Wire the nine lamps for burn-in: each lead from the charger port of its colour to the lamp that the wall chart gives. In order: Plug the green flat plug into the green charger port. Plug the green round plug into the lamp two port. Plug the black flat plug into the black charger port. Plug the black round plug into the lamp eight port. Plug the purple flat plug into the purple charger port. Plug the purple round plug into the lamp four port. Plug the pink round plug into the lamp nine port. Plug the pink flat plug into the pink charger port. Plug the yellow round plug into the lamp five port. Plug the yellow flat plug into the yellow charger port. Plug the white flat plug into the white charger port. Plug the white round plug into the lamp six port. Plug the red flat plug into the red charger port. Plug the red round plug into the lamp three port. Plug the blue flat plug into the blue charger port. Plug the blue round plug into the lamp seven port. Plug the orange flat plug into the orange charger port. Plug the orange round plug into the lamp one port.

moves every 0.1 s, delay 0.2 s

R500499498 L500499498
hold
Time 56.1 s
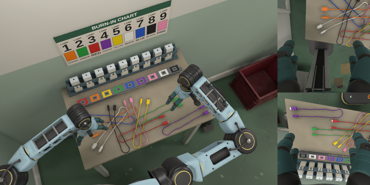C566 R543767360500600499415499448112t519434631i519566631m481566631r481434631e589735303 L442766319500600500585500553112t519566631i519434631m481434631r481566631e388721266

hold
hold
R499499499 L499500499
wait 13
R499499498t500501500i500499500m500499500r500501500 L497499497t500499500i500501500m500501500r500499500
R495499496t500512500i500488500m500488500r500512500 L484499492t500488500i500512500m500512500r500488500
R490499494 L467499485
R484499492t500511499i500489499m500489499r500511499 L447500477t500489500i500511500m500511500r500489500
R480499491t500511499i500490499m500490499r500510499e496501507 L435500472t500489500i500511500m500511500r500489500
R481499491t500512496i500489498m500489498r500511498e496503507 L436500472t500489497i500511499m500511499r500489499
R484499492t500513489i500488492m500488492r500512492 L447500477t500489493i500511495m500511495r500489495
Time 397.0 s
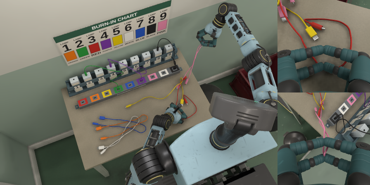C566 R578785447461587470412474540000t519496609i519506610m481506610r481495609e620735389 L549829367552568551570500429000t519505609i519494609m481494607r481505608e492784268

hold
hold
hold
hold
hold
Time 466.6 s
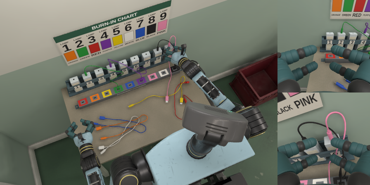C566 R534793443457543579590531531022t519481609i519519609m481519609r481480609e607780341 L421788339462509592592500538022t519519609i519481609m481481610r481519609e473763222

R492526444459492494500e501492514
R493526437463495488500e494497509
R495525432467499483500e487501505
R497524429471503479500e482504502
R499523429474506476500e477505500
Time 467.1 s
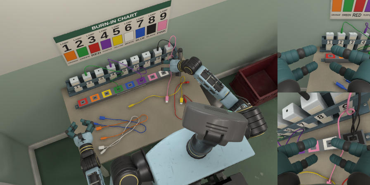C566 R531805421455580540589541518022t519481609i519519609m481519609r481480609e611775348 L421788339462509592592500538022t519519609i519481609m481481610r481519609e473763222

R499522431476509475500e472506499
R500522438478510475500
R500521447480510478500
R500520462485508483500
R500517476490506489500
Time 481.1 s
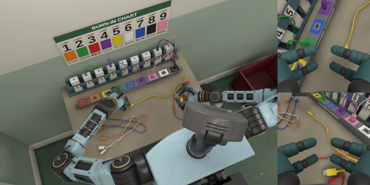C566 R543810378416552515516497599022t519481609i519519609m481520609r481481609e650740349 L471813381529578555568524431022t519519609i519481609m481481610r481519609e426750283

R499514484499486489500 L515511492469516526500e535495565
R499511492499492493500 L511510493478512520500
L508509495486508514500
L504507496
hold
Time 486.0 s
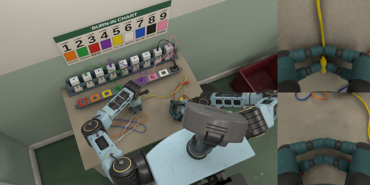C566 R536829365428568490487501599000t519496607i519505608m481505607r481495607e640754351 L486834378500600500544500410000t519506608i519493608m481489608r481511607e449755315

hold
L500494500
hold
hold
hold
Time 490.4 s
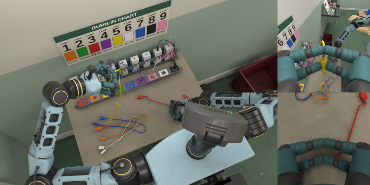C566 R536829365428568490487500599000t519496607i519505608m481505607r481495607e640754351 L475697352578537550554500416000t519505608i519493608m481489608r481511608e416720264

hold
L502499500
L503499501
hold
hold
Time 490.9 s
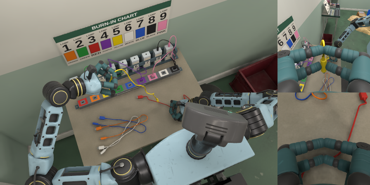C566 R536829365428568491487500599000t519496607i519505608m481505607r481495607e640754351 L475697353578537550554500416000t519505608i519493608m481489608r481511608e416720264

hold
hold
hold
hold
hold
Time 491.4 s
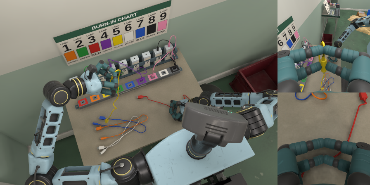C566 R536829365428568491487500599000t519496607i519505608m481505607r481495607e640754351 L475697353578537550554500416000t519505608i519493608m481489608r481511608e416720265

hold
Li500507495
hold
hold
hold
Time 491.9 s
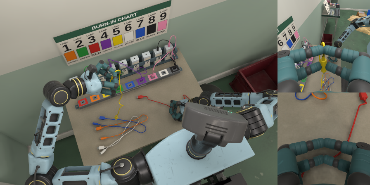C566 R536829365428568491487501599000t519496607i519505608m481505607r481495607e640754351 L475697353578537550554500416000t519505608i519493608m481489608r481511608e416720265

hold
hold
hold
hold
hold
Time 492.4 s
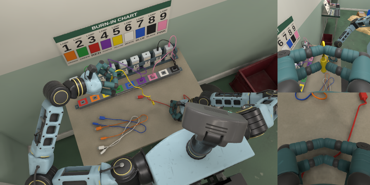C566 R536829365428568491487501599000t519496607i519505608m481505607r481495607e640754351 L475697353578537550554500416000t519505608i519493608m481489608r481511608e416720265

hold
hold
hold
hold
hold
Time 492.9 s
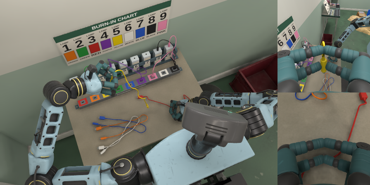C566 R536829365428568491487501599000t519496607i519505608m481505607r481495607e640754351 L475697353578537550554500416000t519505608i519493608m481489608r481511608e416720265

hold
hold
hold
hold
hold
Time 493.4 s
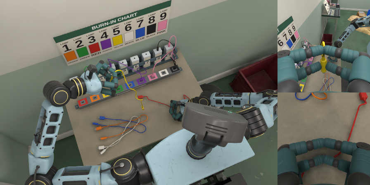C566 R536829365428568491487500599000t519496607i519505608m481505607r481495607e640754351 L475697353578537550554500416000t519505608i519493608m481489608r481511608e416720265

hold
hold
hold
hold
hold
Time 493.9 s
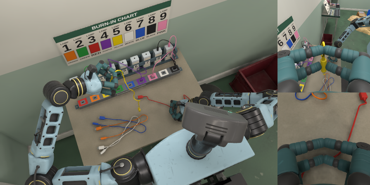C566 R536829365428568491487500599000t519496607i519505608m481505607r481495607e640754351 L475697353578537550554500416000t519505608i519493608m481489608r481511608e416720265

hold
hold
hold
hold
hold
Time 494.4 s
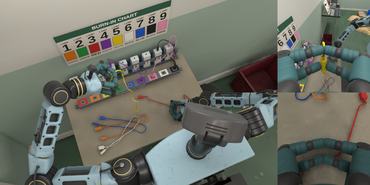C566 R536829365428568491487501599000t519496607i519505608m481505607r481495607e640754351 L475697353578537550554500416000t519505608i519493608m481489608r481511608e416720265

hold
hold
hold
hold
hold
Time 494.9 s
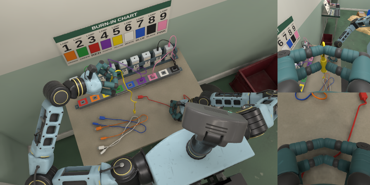C566 R536829365428568491487500599000t519496607i519505608m481505607r481495607e640754351 L475697353578537550554500416000t519505608i519493608m481489608r481511608e416720265

hold
hold
hold
hold
hold
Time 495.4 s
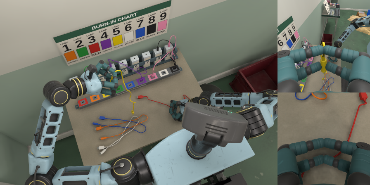C566 R536829365428568491487501599000t519496607i519505608m481505607r481495607e640754351 L475697353578537550554500416000t519505608i519493608m481489608r481511608e416720265

hold
hold
hold
hold
hold
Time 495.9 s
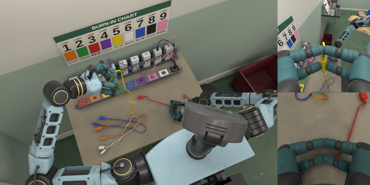C566 R536829365428568491487501599000t519496607i519505608m481505607r481495607e640754351 L475697353578537550554500416000t519505608i519493608m481489608r481511608e416720265

hold
hold
hold
hold
hold
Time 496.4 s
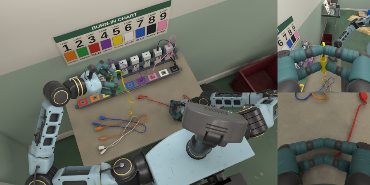C566 R536829365428568491487501599000t519496607i519505608m481505607r481495607e640754351 L475697353578537550554500416000t519505608i519493608m481489608r481511608e416720265

hold
hold
hold
hold
hold
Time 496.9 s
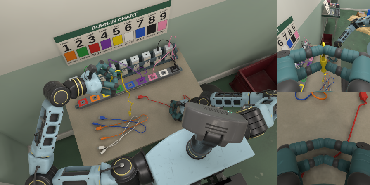C566 R536829365428568491487501599000t519496607i519505608m481505607r481495607e640754351 L475697353578537550554500416000t519505608i519493608m481489608r481511608e416720265

hold
hold
hold
hold
hold
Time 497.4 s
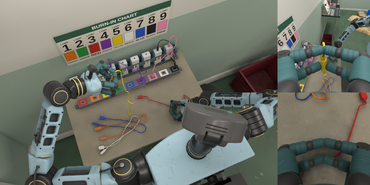C566 R536829365428568491487500599000t519496607i519505608m481505607r481495607e640754351 L475697353578537550554500416000t519505608i519493608m481489608r481511608e416720265

hold
hold
hold
hold
hold
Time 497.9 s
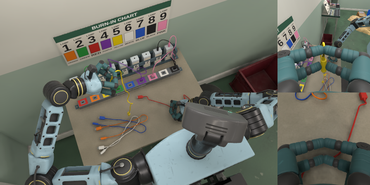C566 R536829365428568491487501599000t519496607i519505608m481505607r481495607e640754351 L475697353578537550554500416000t519505608i519493608m481489608r481511608e416720265

hold
R501493501501503502500 L498501504
R502483503503507505500t500509491i500484484m500485485r500516485 L496502508
R509471512506514510500t500499497i500496494m500497495r500503495 L494504510
R517464521509520514500t500488501i500510500m500511501r500489501 L495505508
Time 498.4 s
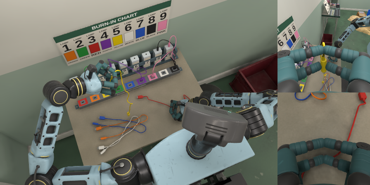C566 R536828365427568492489500599000t519496607i519505608m481504607r481495607e640754351 L475697353578537550554500416000t519505608i519493608m481489608r481511608e416720265

R524463529511522516500t500486502i500514502m500514502r500486502 L496507505
R527466532511522516500 L496508504
R530470534511522515500 L496510505
R533474537511524514500 L495512506
R540475540511527514500 L495513506
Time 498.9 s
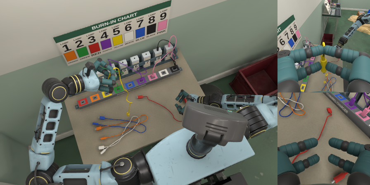C566 R543815376418553521517488598019t519482609i519517609m481517609r481483609e649747344 L472700357578537550554500416000t519505608i519493608m481489608r481511608e416721267

R547474542511530514500 L495514506
R555472541510533515500 L495515507
R560471539508535516500 L494517510e500502501
R563470535507537517500 L495526513501498499500
R563470532506537518500 L496536518503496496500
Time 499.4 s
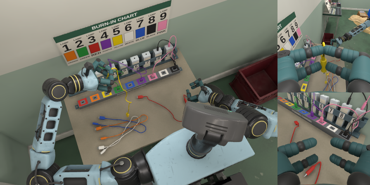C566 R560803393424532557555484582022t519481609i519519609m481519609r481481609e654749321 L470706360578537550554500416000t519505608i519493608m481489608r481511608e416723267

R558470528505534517500 L497544529507491490500
R551473524505530515500 L496547542512485484500
R539478519504523511500 L494545554516479480500
R527484515503516508500 L493543561518474480500
R515490509 L492540564518471483500
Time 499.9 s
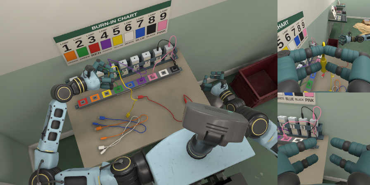C566 R583791406452513587587496548022t519481609i519519609m481519609r481481609e646757297 L468720372577523560562500421000t519505608i519493608m481489608r481511608e417727266

L492540565517468486500
L493541564514465491500
L496543562510462494500
L499545558505460498500e522526542
R501500499 L503549553501458500500e524519548
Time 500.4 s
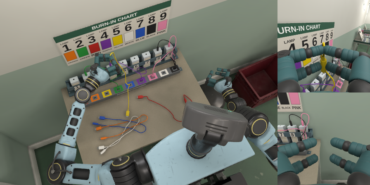C566 R589788409461509592592500539022t519481609i519519609m481519609r481481609e639762291 L464737399548492587588500452000t519505608i519493608m481489608r481511608e424748275

L506555548497458501500e532520552
L509560543494458501500
L513564537492460500500
L515565532492464500500
L516563524493472499500
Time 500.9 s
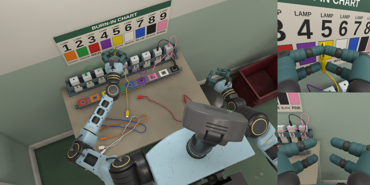C566 R589788409461509592592500539022t519481609i519519609m481519609r481481609e639762291 L464758421494491599600499506000t519505608i519493608m481489608r481511608e436759294

L514556517496480499500
L510544511
L506531506499495500500e523501514
L503518503
hold
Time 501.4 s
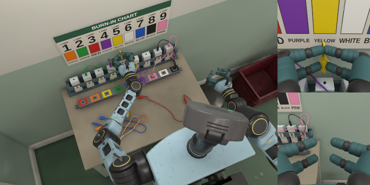C566 R589788409461509592592500539022t519481609i519519609m481519609r481481609e639761291 L468782430463498593593500537000t519505608i519493608m481489608r481511608e460768309

hold
hold
hold
hold
hold
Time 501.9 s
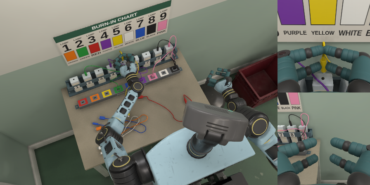C566 R589788409461509592592500539022t519481609i519519609m481519609r481481609e639761291 L469785431462498592592500538000t519505608i519493608m481489608r481511608e462768311

L498498498
L498498497
hold
hold
hold
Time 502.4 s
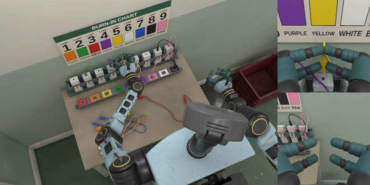C566 R589788409461509592592500539022t519481609i519519609m481519609r481481609e639761291 L469785431462498592592500538000t519505608i519493608m481489608r481511608e462768311

hold
L498503501493500498500
L498507502487500496500
L498511503483500495500
L499512503485501495500
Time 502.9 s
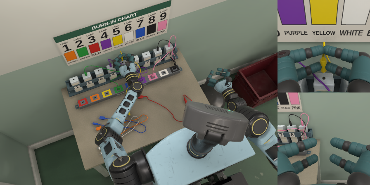C566 R589788409461509592592500539022t519481609i519519609m481519609r481481609e639761291 L468786431462502592592501538000t519505608i519493608m481489608r481511608e462768311

L500510502489501497500
L499507500
L499504499
L499503499
L499502500
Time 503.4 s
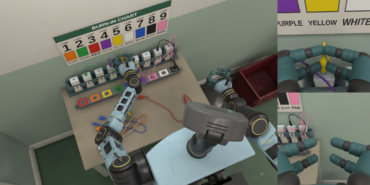C566 R589788409461509592592500539022t519481609i519519609m481519609r481481609e639761291 L468790432463519591593503537000t519505608i519493608m481489608r481511608e462767312

hold
L499500501
hold
L499501501501500500500
L499501500503500501500
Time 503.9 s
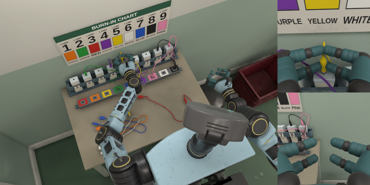C566 R589788409461509592592500539022t519481609i519519609m481519609r481481609e639761291 L468791433463520591593503537000t519505608i519494608m481489608r481511608e462767312

L499501498506500502500
L500501496510500504500
L501501494514499505500
L501501493515500506500
L501501494512500505500
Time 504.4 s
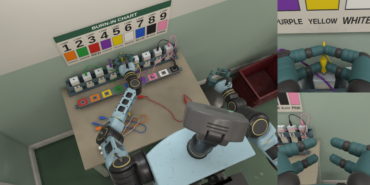C566 R589788409461509592592500539022t519481609i519519609m481519609r481481609e639762291 L468791433462512592593503538000t519505608i519494608m481489608r481511608e463767312

hold
hold
hold
hold
L499502499t500495496i500509494m500509494r500491495
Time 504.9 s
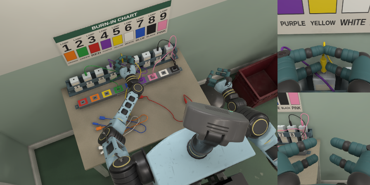C566 R589788409461509592592500539022t519481609i519519609m481519609r481481609e639762291 L469790431462499592592503538000t519505608i519494608m481489608r481511608e465768311

L499504499t500492494i500512491m500512491r500488492
L499506499
L499508499
L499509500m500513491
L499509500
L499509500i500512490r500488491
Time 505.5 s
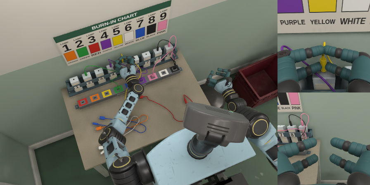C566 R589788409461509592592500539022t519481609i519519609m481519609r481481609e639762291 L469791431462499592592503538000t519505608i519494608m481489608r481510607e465768312

hold
hold
hold
L498505500
L498503499t500493494i500510491m500511491r500490492
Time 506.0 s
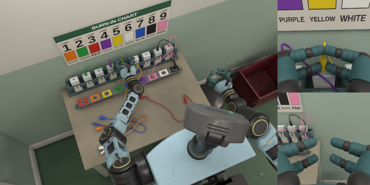C566 R589788409461509592592500539022t519481609i519519609m481519609r481481609e639762291 L469792431462499592592503538000t519505608i519494608m481489608r481510607e466768312

L499501498t500501498i500502496m500505496r500496497
L500499497t500510500i500492500m500496500r500505500e495500499
L500499496t500513501i500487501m500492501r500509501
L501499494t500512501i500486502m500491501r500509501
L503498490t500506501i500492501m500492501
L504497487501504499500i500497501r500502501
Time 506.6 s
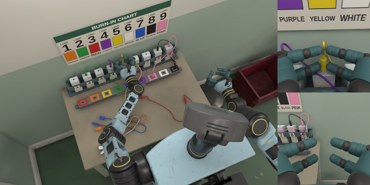C566 R589788409461509592592500539022t519481609i519519609m481519609r481481609e639762291 L469792431462499592592503538009t519513608i519488608m481486608r481514608e465769311

L504495485501513498500m500499500
L505492481501524495500m500501500
L509491474501535492500m500502500
L513492468500539490500
L515494467499538490500e452481470
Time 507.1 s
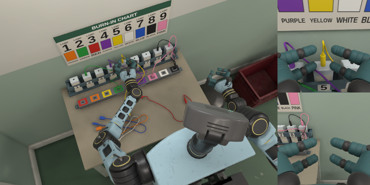C566 R589788409461509592592500539022t519481609i519519609m481519609r481481609e639762291 L471791426472499596596501528023t519519609i519481609m481479609r481519609e458770305

L515497469497533491500
L514499473496527492500
L514501475496524493500
L514501475495523494500
L515502472494524494500
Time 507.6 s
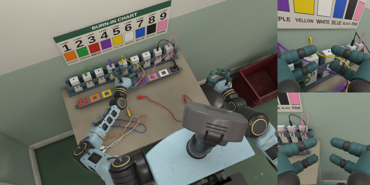C566 R589788409461509592592500539022t519481609i519519609m481519609r481481609e639762291 L478789415520501598597487480023t519519609i519481609m481481609r481519609e440763294

L517503467493526494500
L519505460490529494500
L522508451487531496500
L520512442484530500500
L515517433481524507500
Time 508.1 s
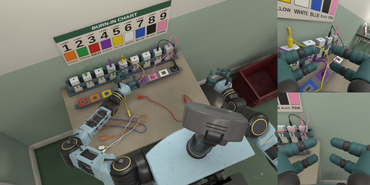C566 R589788409461509592592500539022t519481609i519519609m481519609r481481609e639762291 L485790403551505586584476451023t519519609i519481609m481481609r481519609e429749295

L507520432480514514500
L498520438480501520500
L491518449481492523500
L488516460481487524500
L485514468479485524500
